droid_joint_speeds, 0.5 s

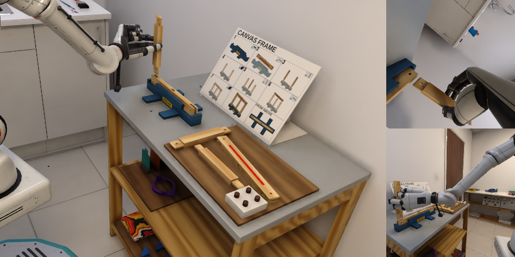R joints 0 9 127 -10 -58 -58, 753 44 195, 95 -31 2, 31 95 -1, 27, tips 21 42 177, 34 90 178, 8 90 177, -15 61 79, -32 60 72. Torso joints 374. Base. Camera -251 -862 671, 70 48 -52, 61 -79 10

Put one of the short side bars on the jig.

[0.01, 0.02, 0.00, 0.00, -0.06, 0.01, 0.91, 0.000, 0.000, 0.000, 0.000, 0.000, 0.000, 0.000, 0.000, 0.000, 0.000, 0.000, 0.000, 0.000, 0.000, 0.000, 0.000, 0.000, 0.000, 0.000]
